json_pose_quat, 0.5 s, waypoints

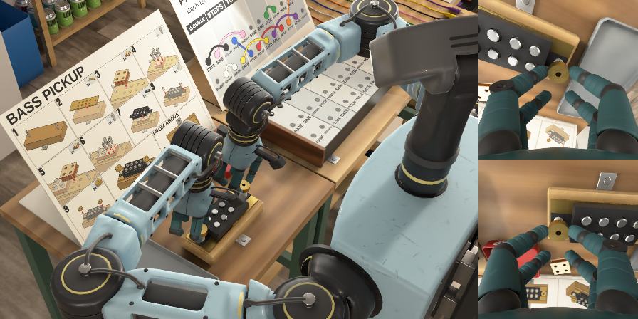R 412 -76 76, 10 0 -99, -8 100 0, 22, tips 19 -19 131, 19 19 131, -19 16 131, -19 -18 131. L 410 66 74, 8 3 -100, -37 93 0, 23, tips 18 20 131, 19 -19 132, -19 -17 131, -19 17 131. Base. Camera -73 584 1016, 40 -55 -73, -80 -60 1
{"right": {"position": [0.412, -0.076, 0.076], "rotation": [0.051, -0.038, 0.998, 0.001], "gripper": 0.022, "thumb": [0.019, -0.019, 0.131], "index": [0.019, 0.019, 0.131], "middle": [-0.019, 0.016, 0.131], "ring": [-0.019, -0.018, 0.131]}, "left": {"position": [0.410, 0.066, 0.074], "rotation": [0.040, -0.186, 0.982, 0.007], "gripper": 0.023, "thumb": [0.018, 0.020, 0.131], "index": [0.019, -0.019, 0.132], "middle": [-0.019, -0.017, 0.131], "ring": [-0.019, 0.017, 0.131]}, "base": [0.000, 0.000, 0.000]}

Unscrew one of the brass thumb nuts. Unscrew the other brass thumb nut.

{"right": {"position": [0.406, -0.064, 0.076], "rotation": [0.058, -0.407, 0.911, 0.028], "gripper": 0.004, "thumb": [0.019, -0.006, 0.126], "index": [0.019, -0.002, 0.123], "middle": [-0.019, -0.002, 0.123], "ring": [-0.019, 0.000, 0.123]}, "left": {"position": [0.400, 0.075, 0.074], "rotation": [0.024, -0.539, 0.842, 0.014], "gripper": 0.006, "thumb": [0.018, 0.012, 0.129], "index": [0.019, -0.009, 0.128], "middle": [-0.019, -0.009, 0.128], "ring": [-0.019, 0.010, 0.128]}}
